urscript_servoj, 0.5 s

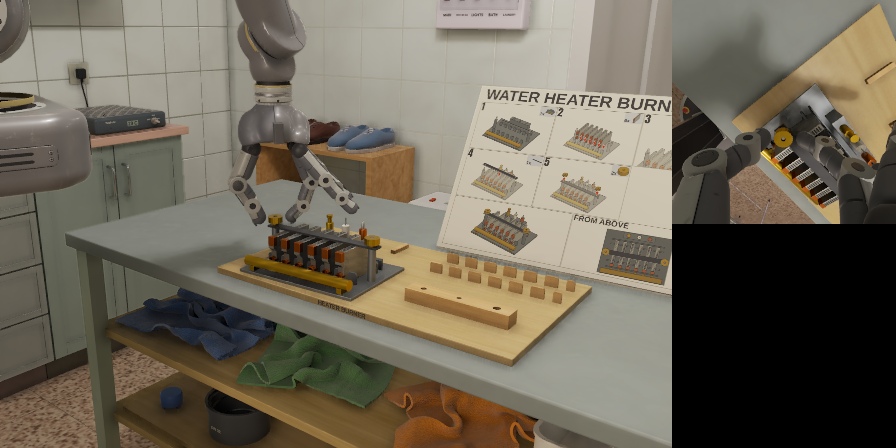R joints -1 32 11 123 -21 30 40, 490 87 97, 0 0 -100, 92 -40 0, 31, tips 0 -28 176, 30 125 157, 0 26 178, -30 121 161. Torso joints 838. Base. Camera -45 -833 389, 56 78 -28, 81 -58 1
servoj([-0.0216, 0.5583, 0.1997, 2.1531, -0.3743, 0.5205, 0.6919])
rq_move(203)
set_thumb([0.000, -0.028, 0.176])
set_index([0.030, 0.125, 0.157])
set_middle([0.000, 0.026, 0.178])
set_ring([-0.030, 0.121, 0.161])
set_torso([0.838])
set_base([0.000, 0.000, 0.0000])

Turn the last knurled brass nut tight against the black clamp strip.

servoj([0.1853, 0.6008, 0.4427, 2.1467, -0.6814, 0.5864, -0.2131])
set_index([0.030, 0.124, 0.158])
set_middle([0.000, 0.025, 0.178])
set_ring([-0.030, 0.125, 0.156])
set_base([0.000, 0.000, -0.0002])
